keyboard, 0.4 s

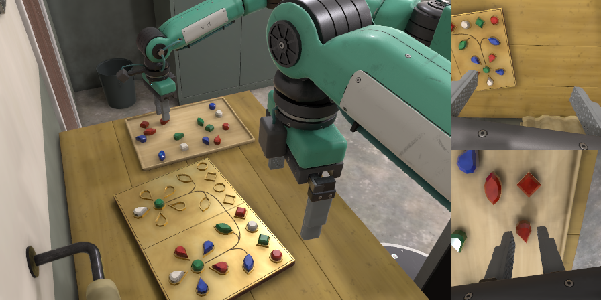R -179 626 893, 0 100 0, -56 0 83, 27. L 84 350 328, 0 100 0, 23 0 -97, 110. Camera 1465, 0 65 76, 100 0 0

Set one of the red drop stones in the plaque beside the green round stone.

R> d1 r1 s2
